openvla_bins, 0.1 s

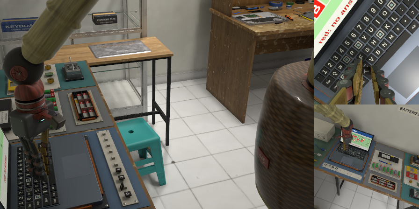R -284 162 904, -1 88 48, 48 -42 77, 15. Base. Camera 628, 1 -88 -47

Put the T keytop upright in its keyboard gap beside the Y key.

118 128 130 128 159 144 16 128 128 128
